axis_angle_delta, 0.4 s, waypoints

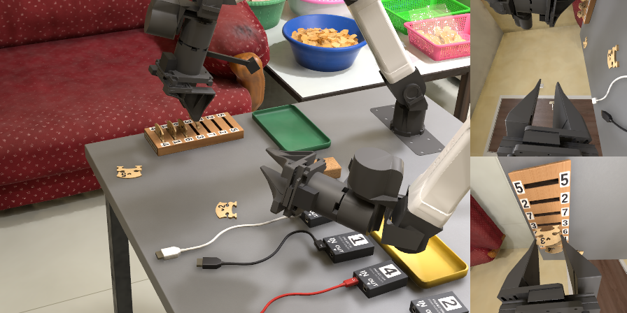R 488 -399 66, 28 -8 -96, -11 99 -11, 44. L 464 -73 141, 62 -78 10, 29 11 -95, 28. Camera 890 871 797, -31 -79 -53, -94 35 2

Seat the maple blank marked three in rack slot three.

right position: 0.0 0.0 -0.3; rotation: 0.17 0.98 0.04 0.2; gripper: 3.9
left rotation: -0.33 -0.09 -0.94 0.1
